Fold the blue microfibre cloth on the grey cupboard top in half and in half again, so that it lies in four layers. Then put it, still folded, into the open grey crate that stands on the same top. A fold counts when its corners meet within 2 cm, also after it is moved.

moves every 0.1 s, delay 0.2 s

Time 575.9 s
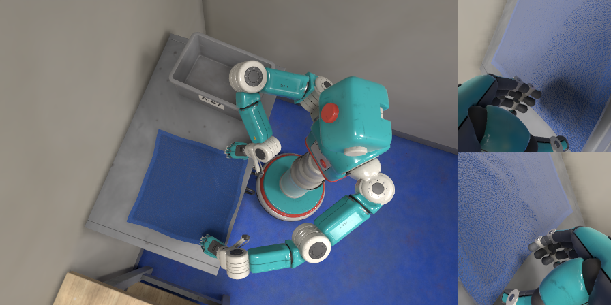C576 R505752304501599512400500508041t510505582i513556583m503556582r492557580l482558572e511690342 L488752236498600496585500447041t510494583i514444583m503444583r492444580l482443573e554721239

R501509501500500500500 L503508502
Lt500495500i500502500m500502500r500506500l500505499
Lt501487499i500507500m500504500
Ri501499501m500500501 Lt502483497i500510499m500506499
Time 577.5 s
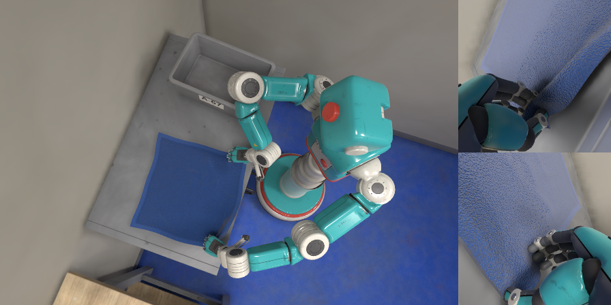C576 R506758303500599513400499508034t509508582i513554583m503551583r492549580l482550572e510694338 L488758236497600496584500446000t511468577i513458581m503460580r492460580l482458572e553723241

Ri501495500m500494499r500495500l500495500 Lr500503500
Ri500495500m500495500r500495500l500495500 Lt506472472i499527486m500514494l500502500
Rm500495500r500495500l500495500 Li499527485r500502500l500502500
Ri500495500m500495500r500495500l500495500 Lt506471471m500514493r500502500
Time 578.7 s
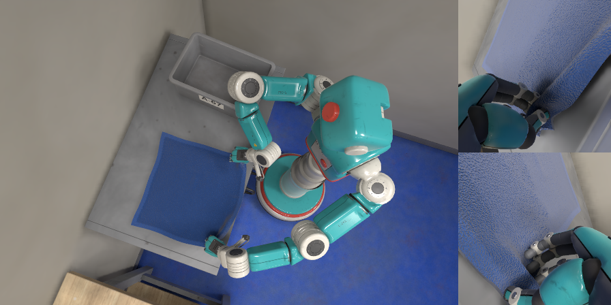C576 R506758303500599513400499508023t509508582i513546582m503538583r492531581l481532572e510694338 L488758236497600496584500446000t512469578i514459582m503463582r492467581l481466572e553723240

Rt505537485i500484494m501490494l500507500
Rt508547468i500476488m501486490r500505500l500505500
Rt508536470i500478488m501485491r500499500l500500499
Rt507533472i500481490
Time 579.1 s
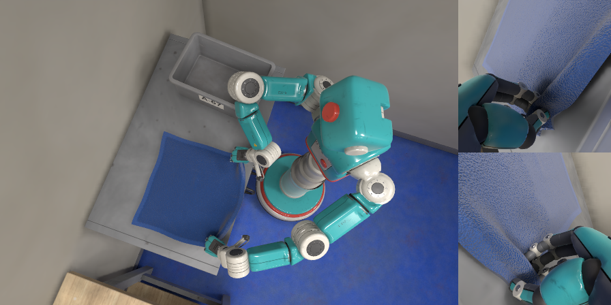C576 R506758303501599513400500508005t510522580i513539581m503533582r492533580l482534572e509694338 L488758236497600496584500446000t512469578i514459582m503463582r492467581l481466572e553723240

Ri500480489m501484492r500497500l500497500
Rt507533470i500479488m502483491r500497500l500497500
Rt507534469i500478487m502482490r500497500l500497500
R501497502500499500500r500497500 L504499501
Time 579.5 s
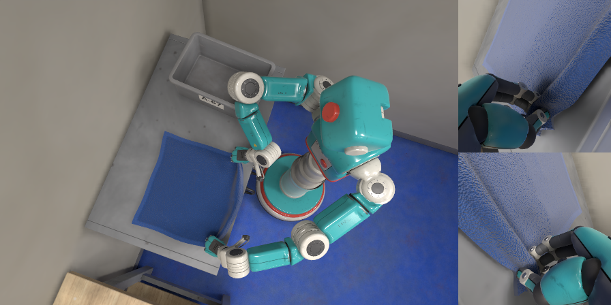C576 R506758303501599513400500508000t510525579i513537581m503533582r492533580l482534572e510694338 L488758236497600496584500446000t512469578i514459582m503463582r492467581l481466572e553723240

R501487505500498499500t508535468i499478486m503482490l501498500 L506490504500499500500
R500475508501497498500i499477485r500498500 L509479507500498501500
R500464509501496498500t507536467i499477486 L512469510500497501500
R500459510500495498500t507536467m503483488 L513465511501497501500e509490488
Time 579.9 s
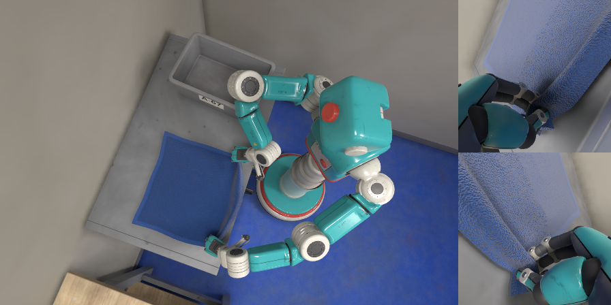C576 R506756304501599513400500507000t511525580i513536581m502532583r491529580l482531572e510693340 L488756237497600496584500446000t512469578i514460582m503462582r492467580l481466572e555723239

R499458512500494498500t507537466i498477485 L512464512501496502500e508487489
R498459514501494498500i498476484 L513465514502496502500
R497463518502492497500 L517467518502495502500
R496469522502491496500 L521470523502494502500l500501500
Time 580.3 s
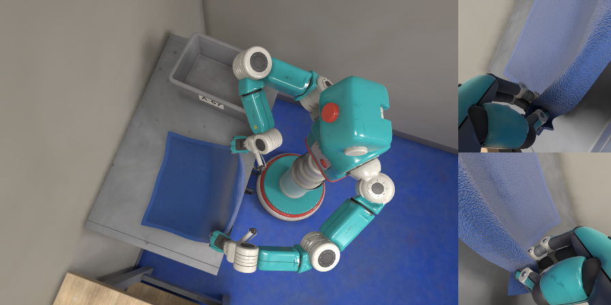C576 R505740308503599514400503499000t511524580i514536582m502530584r491528580l483530572e515685352 L492743241495600497587503450000t512469578i514460582m503462582r492467580l481466572e560720233

R495477526502489496500 L524475527502493503500t506470469
R494484529502488496500 L526480529503493503500
R494490531502488495500 L528484531503492503500
R494493531502488495500 L529487531503492503500
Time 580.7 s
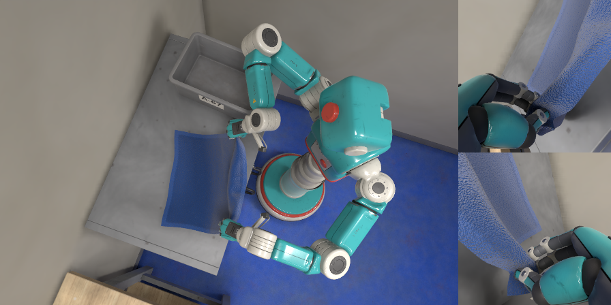C576 R503727316506598517401508487000t512524580i514536582m502530583r491528580l483530572e520685367 L500730250492600499591507458000t512469578i514460582m503463582r492467580l481466572e565718229

R494495531502488495500 L529488531503492503500
R495496526502489496500 L525489526503493503500
R498497514 L514494515
L505498504
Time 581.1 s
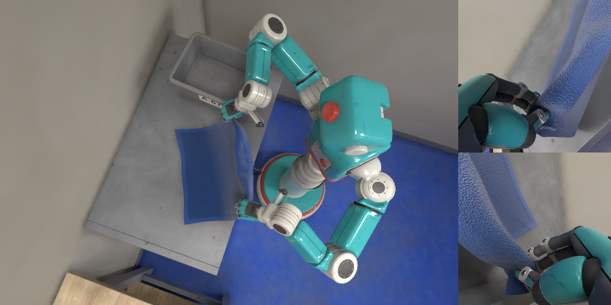C576 R500723330510597520406516470000t512525580i514536582m502530583r491528580l483530572e526695380 L511724263487599502594513469000t512468578i514460582m503463582r492467580l481467572e568717226

hold
hold
L502500500
R502500501
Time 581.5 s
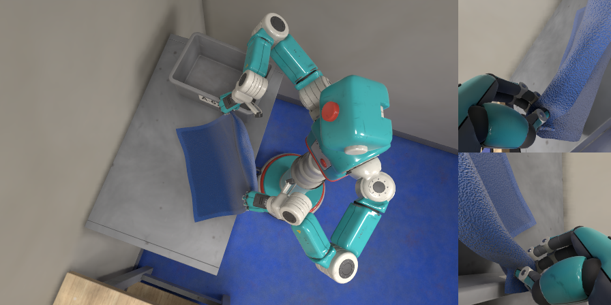C576 R499723333510597522408518465000t512525580i514536582m502530583r491528580l483530572e527697382 L514723267486599503595514472000t512468578i514460582m503463582r492467580l481467572e568716226

hold
R501499501
hold
hold
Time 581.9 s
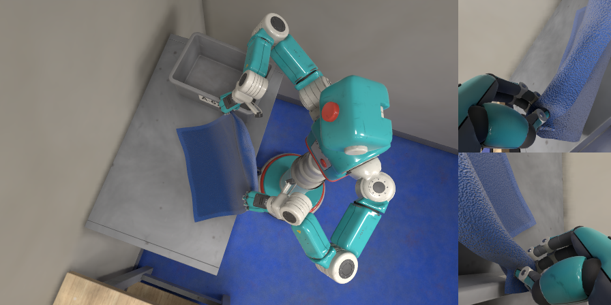C576 R499723333510597522408518465000t512525580i514536582m502530583r491528580l483530572e527698382 L514723267486599503595514472000t512468578i514460582m503463582r492467580l481467572e568716226

hold
R495512501504496500500 L490511501
R486523502508491499500 L478523501500499500500
R477525500510489498500 L470525500501499501500
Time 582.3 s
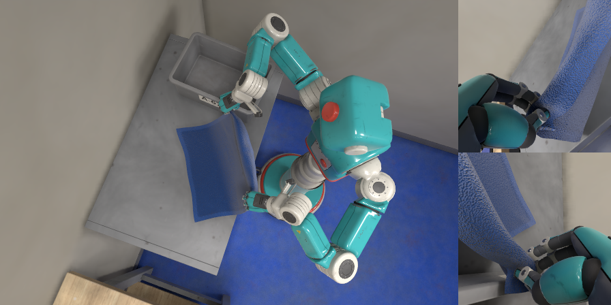C576 R499723334510597523408518465000t512525580i514536582m502530583r491528580l483530572e528698382 L514723267486599503595514472000t512468578i514460582m503463582r492467580l481467572e568716226

R472522497511489499500 L468522497501499502500
R470521494511489499500 L468520494
R470521493510489499500 L469521494500499501500
R471523493510489499500 L471523494501499501500
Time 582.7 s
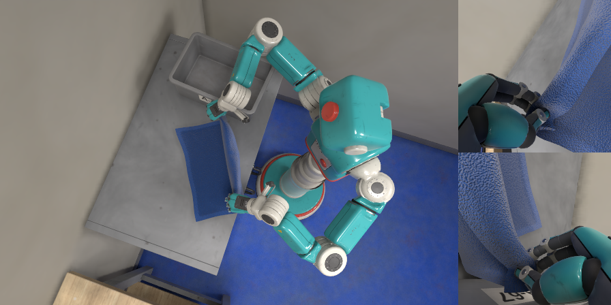C576 R488733334507592538415526454000t512525580i514536582m502530583r491528580l483530572e524698379 L501733266485599504595516474000t512468578i514460582m503463582r492467580l481467572e564722230

R474525494509490500500e481506475 L474525495501499501500
R479525495508492500500 L479524495
R485522496505494500500i498475483 L485521497500499501500
R493512498503497500500 L493513498
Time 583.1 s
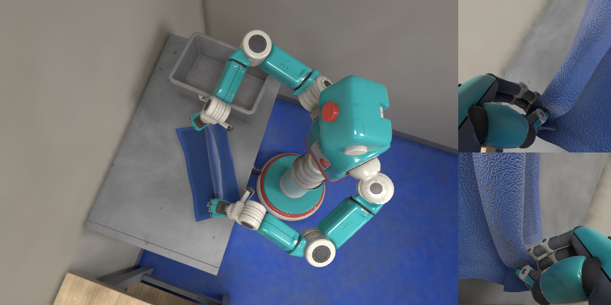C576 R475744331502586551423534446000t512526580i514536582m502530583r491528580l483530572e517697369 L488744264484599504595516475000t512468578i514460582m503463582r492467580l481467572e559725236

R500503500501499500500t506536466
R502499500
R502499500
hold
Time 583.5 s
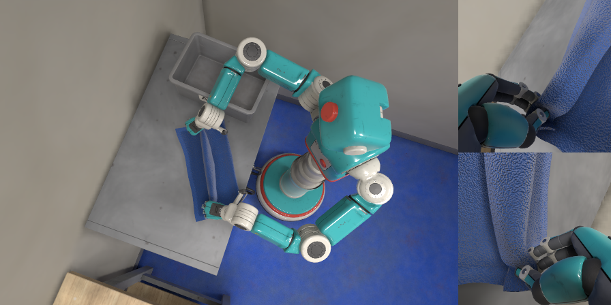C576 R472748331500584555425536444000t512526580i514536582m502530583r491528580l483530572e514699365 L485748263483599504595517476000t512468578i514460582m503462582r492467580l481467572e557727238

hold
L501499500
L501498499
hold
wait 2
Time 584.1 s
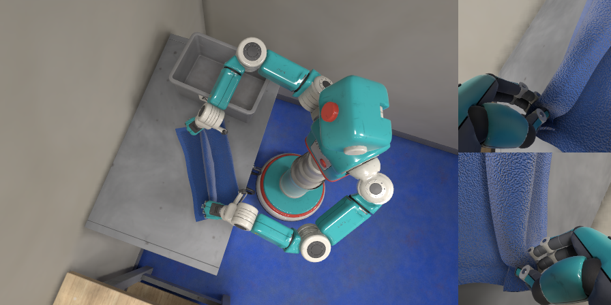C576 R472748330500584555425536444000t512526580i514536582m502530583r491528580l483530572e514699365 L484748263483599504595517476000t512468578i514460582m503463582r492467580l481467572e557727238

R500499499494503502500 L502499499
R499498499487506503500 L502499498
R498498499483508503500 L503499498
R498498499483508504500 L503500498
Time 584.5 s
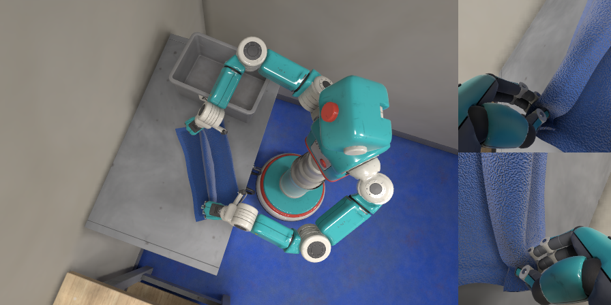C576 R471748330500587549423532444000t512526580i514536582m502530583r491528580l483530572e514700366 L484748263483599504595517476000t512468578i514460582m503462582r492467580l481467572e557727238

R498499499484507504500 L503500498
R499499498484507504500 L503499498
R499499498483508504500 L503499498
R499499499484507504500
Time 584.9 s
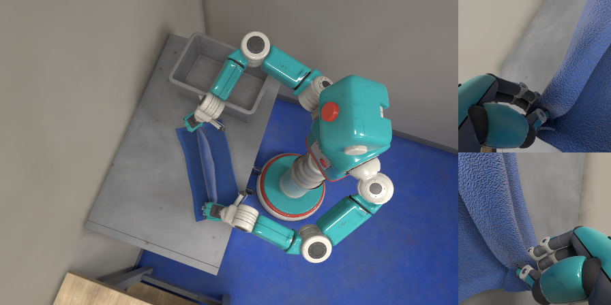C576 R470748329500596527416515447000t512526580i514536582m502530583r491528580l483530572e517702372 L485748262483599504595517476000t512468578i514460582m503463582r492467580l481467572e557727238

R500499499490504502500
R501499500 L502499499
hold
hold
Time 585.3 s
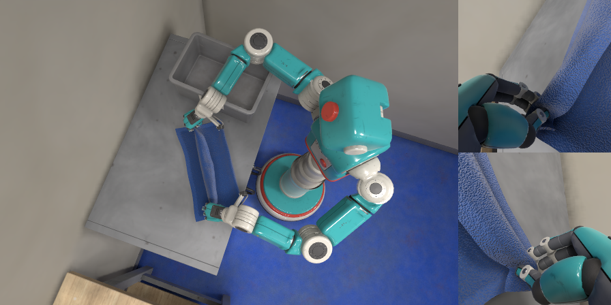C576 R469748328498600509412502453000t512526580i514537582m502530583r491528580l483530572e519705376 L485748262483599504595517476000t512468578i514460582m503463582r492467580l481467572e557727238

hold
R498505499 L498506500
R495512499 L494512499
R494515499 L492515499
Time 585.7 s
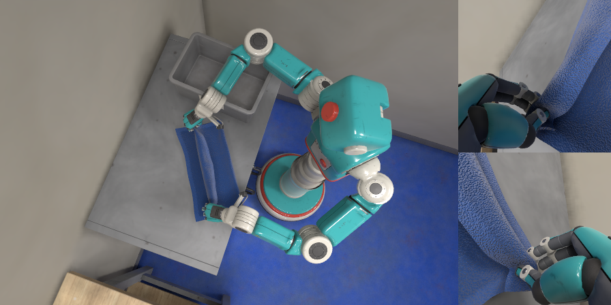C576 R469748328498600509412502453000t512526580i514537582m502530583r491528580l483530572e519705376 L485748261483599504595517476000t512468578i514460582m503463582r492467580l481467572e558727238

R495514499t506535467i498475483 L492514499t506470471i498527484
R497508500t504529479i499483490m501493494r499507501l497506502 L496509499t503477483i499519491m500507496r499495501l499495501
R500502500t499507497i500502499m500511499r499517502l497516502 Lt499501500i499501499m499494500r499485501l499485501
Rt498483503i500516501m500521500r499524501l499523500 Lt498522504i500487500m499484501r499479500l500479500
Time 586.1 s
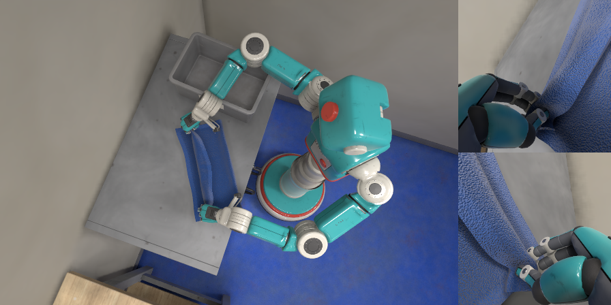C576 R466755328498600509412502453000t512526580i514537582m502530583r491528580l483530572e518706373 L481754261484599504595517476000t512468578i514460583m503462582r492467580l481467572e555729241

Rt497478503i500517500m500523500r500519500l501518499 Lt498527504i500486500m500483501r500484499
Rt497474502i500516499m501518498r501509498 Lt498528502i500486499m500486500r501490499
Rt499488500i500506499m500507499r501505498l501506499 Lt499512500i500494499m500495499l501496499
Rt500497500r501503499 Lt500502500i500499500
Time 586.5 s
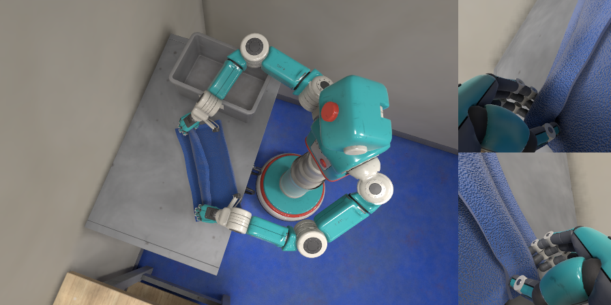C576 R465755328498600509412502453029t510513582i514552583m502551583r490551582l481552573e517706373 L481755261483599504595517476030t510487582i514448583m502447583r491448581l481447573e555729241

Rt500502500 Lm500501500
Ri500499500 Lt500498500
Rm500499500 Lt500498500i500502500r500503500l500503500
Lt500489499i500506500m500503500r500505500l500505500
Lt501481497i500511499m500505499r500506500l500505500
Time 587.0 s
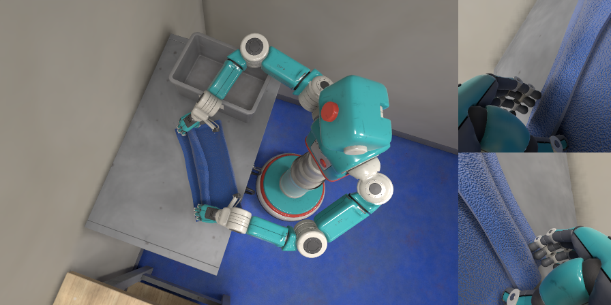C576 R465755328498600509412502453039t510507582i514555582m502555582r492555580l481556572e517706373 L481755261483599504595517476039t510494582i514445583m502445583r492445580l482444572e555729241

Lt501484497i500509499m500505499r500505500l500504500
R501500499m500501500r500501500 L502499500501500502500m500504500l500503500
R499503499501501501500 L501499499502499509500t500502500i500499500m500501500r500499500l500500501
R497505498503501501500t500499500l500501500 L499499498504498515500t499513503i500492501m500496501r500494500l501496500
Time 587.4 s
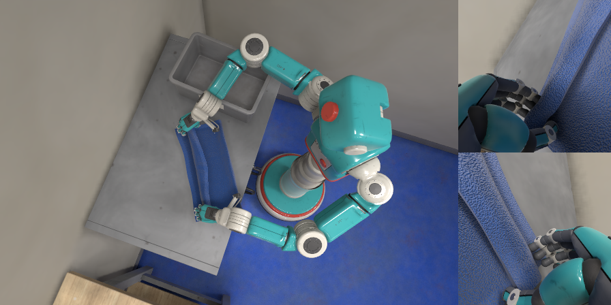C576 R465755328498600509412502453038t510507582i514555582m502555582r492555580l481556572e517706373 L481755261483599504595517476017t511478580i514454582m502449582r492451581l482449572e555729241

R494503497503501501500 L497497497504498517500t499517503i500490501m500494501r500492500l501494500
R491500496502501501500i500501500r500501500 L495495497504498517500i500491501l500493499
R489496496502501501500 L492493497504498516500t500508500m500497500l500496500
R488492497502501500500 L491491496503499514500i500498500l500498500
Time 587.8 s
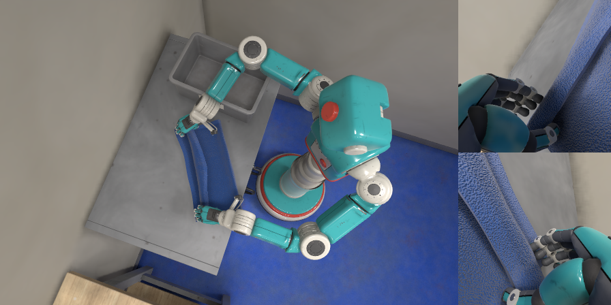C576 R463756328497599512411503454039t510506582i514555582m502555582r492555580l481557572e516707371 L479754260466594508591535479028t510486582i514449583m502447583r492447581l482447572e559733240

R487491497502501500500 L490490496503499511500
R487491496m500501500l501501500 L489490496502499509500l500499500
R486492496 L487491497
R486492496t500499500r500501500e493498482 L487492497500500502500t500501500i500499500m500499500r500499500
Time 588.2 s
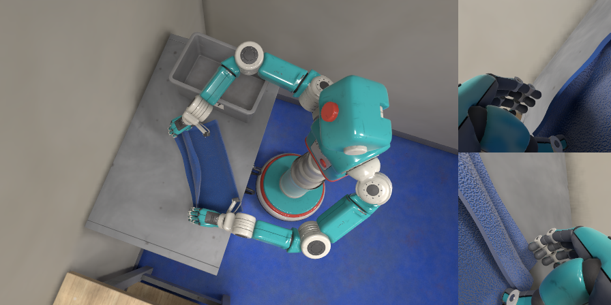C576 R457754326497599515411504455040t510506582i514556582m502555582r491556580l481557572e513706366 L474751259448585511583553483040t510494582i514444583m502444583r492444581l482443572e559735241

R489490497e494495483 L489490498
R493489497e496496487 L493488499
R498492498e496501491 L499492500
Re498502495 L502496501
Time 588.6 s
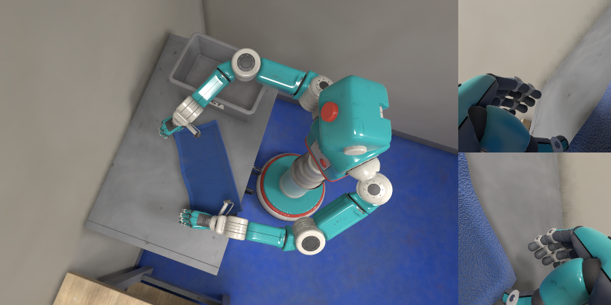C576 R451751325497599515411504455041t510505582i514556582m502556582r491557580l482558572e511704360 L467747257444582512580557483041t510494582i514444583m502444583r492443581l482442572e555731243

hold
hold
hold
hold
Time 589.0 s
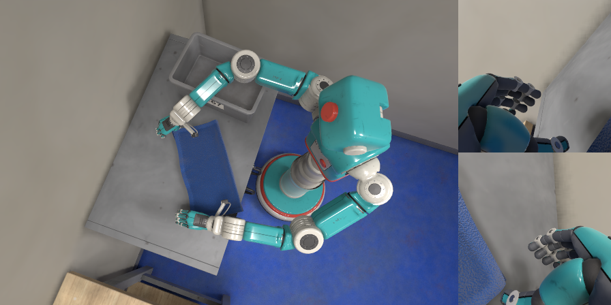C576 R450749324497599515411504455041t510505582i514556582m502556582r491557580l482558572e510704359 L466745257444582512580557483041t510495582i514443583m502443583r492443581l482442572e553730244

L505500501
hold
L505499501
hold
hold
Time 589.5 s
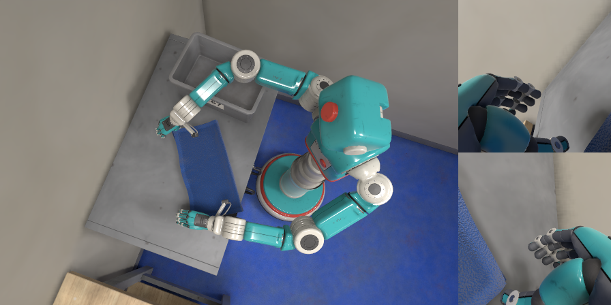C576 R450749324497599515411504455041t510505582i514556582m502556582r491557580l482558572e510704359 L466745257444582512580557483041t510495582i514443583m502443583r492443581l482442572e554730244

R503497499501499500500i500501500m500501500 L506497501500499499500
R507488492500493499500t500499500i500502500r500501500l500501500 L517489497501496495500
R512477485500486498500t500498500i500503500m500502500r500502500l500502499 L530479492501491491500t500501500i500499500m500499500r500499500l500499500e516496479
R515472481500482497500 L538474489501488490500e518492476
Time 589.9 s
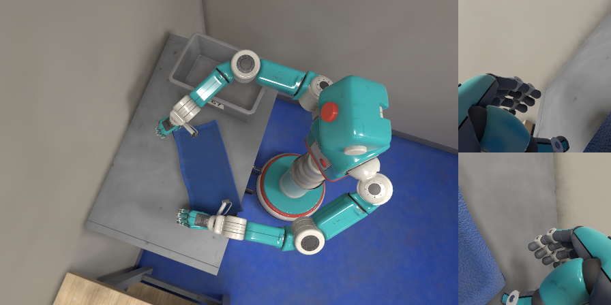C576 R450748324497599516411504454041t510505582i514556582m502557582r491557580l482558572e510704359 L468745257445583511581556484041t510495582i514443583m502443583r492443581l482442572e554730243

R516473480499481497500t500498500m500502500r500502500l500502499 L538474489502488490500
R516479478499481497500 L537477489502489490500
R517485476500482497500t500498500i500502500m500502500r500502500 L537481490501490490500
R518491474500482497500l499503499 L537485489501491490500
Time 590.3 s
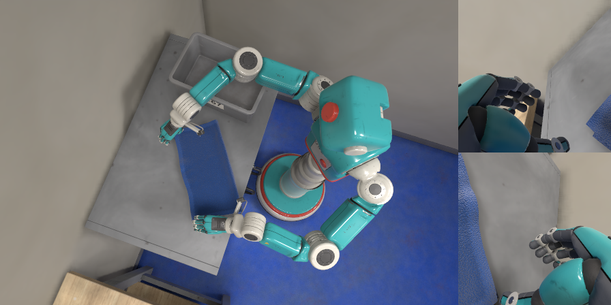C576 R455738316497599514426507433046t510503582i514559582m502559582r491559580l483558572e511700358 L482735252456590505590544499043t510495582i514442583m502443583r492442581l482441572e562728234

R520495472500482497500t500498500m500502500r500502500l499504499 L536488489501491491500
R521499471499482496500 L536490489501492492500
R521501470499482496500t500498500i500502500m500502500r500502500l500503499 L537491489501492492500
R521503470500482497500 L537493489501492492500
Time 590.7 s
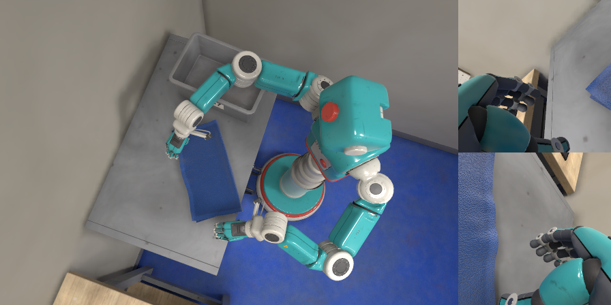C576 R462735305498599513447510416049t510501582i514561582m502561582r491561580l482561571e510699354 L498729248468595501594531513043t510496582i514442583m502443583r492442581l482441572e569724228

R522504469500481497500t500498500m500502500r500502500l500502499e497500477 L536494489501492492500
R522506469499481497500i500501500e497502476 L536494489501492493500
R522506468499482497500t500498500i500502500m500502500 L536495489501493493500
R522507469499482496500r500501500 L536495490501493493500
